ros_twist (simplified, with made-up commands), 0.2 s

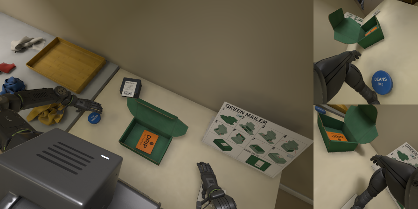R 299 -266 141, -1 11 -99, 86 51 5, 81, tips 13 -31 89, 17 110 90, 3 111 91, -11 111 88, -26 105 70. L 336 432 102, 2 -3 -100, -42 91 -4, 81, tips 13 31 89, 18 -110 90, 3 -110 91, -11 -111 88, -26 -105 69. Base. Camera 141 -112 1036, 41 22 -89, 48 -88 1

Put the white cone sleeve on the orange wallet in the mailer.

right_twist: {linear: {x: -0.028, y: -0.195, z: -0.072}, angular: {x: -0.03, y: 0.02, z: -0.63}}
right_gripper: {position: 0.080}
right_thumb: {thumb_x: 0.000, thumb_y: 0.000, thumb_z: 0.000}
right_index: {index_x: 0.000, index_y: 0.000, index_z: 0.000}
right_middle: {middle_x: 0.000, middle_y: 0.000, middle_z: 0.000}
right_ring: {ring_x: 0.000, ring_y: 0.000, ring_z: 0.000}
right_little: {little_x: 0.000, little_y: 0.000, little_z: 0.000}
left_twist: {linear: {x: 0.000, y: 0.000, z: 0.000}, angular: {x: 0.00, y: 0.00, z: 0.00}}
left_gripper: {position: 0.081}
left_thumb: {thumb_x: 0.000, thumb_y: 0.000, thumb_z: 0.000}
left_index: {index_x: 0.000, index_y: 0.000, index_z: 0.000}
left_middle: {middle_x: 0.000, middle_y: 0.000, middle_z: 0.000}
left_ring: {ring_x: 0.000, ring_y: 0.000, ring_z: 0.000}
left_little: {little_x: 0.000, little_y: 0.000, little_z: 0.000}
cmd_vel: {linear: {x: 0.000, y: 0.000}, angular: {z: 0.00}}
